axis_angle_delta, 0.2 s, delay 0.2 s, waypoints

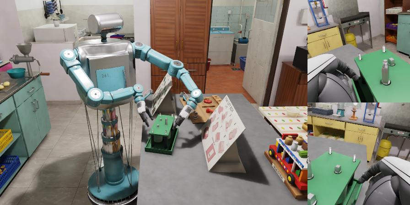R 418 117 126, 41 34 -85, 70 -71 5, 55, tips 15 -1 125, 15 94 125, 6 44 74. L 528 234 125, -33 -42 -85, -73 68 -6, 55, tips 15 0 124, 15 -95 125, 6 -44 74. Base. Camera 1590 -533 854, -79 46 -41, 50 86 -1

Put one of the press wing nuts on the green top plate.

right position: 1.3 -7.4 3.9; rotation: -0.40 0.40 0.83 8.9; gripper: 5.5; thumb: 0.0 0.1 0.0; index: 0.0 0.0 0.0; middle: 0.0 0.0 0.0
left position: -1.0 5.9 6.6; rotation: 0.59 -0.53 -0.61 11.5; gripper: 5.2; thumb: 0.0 -0.4 0.0; index: 0.0 0.3 0.0; middle: 0.0 0.0 0.0
base: 0.0 0.0 0.0
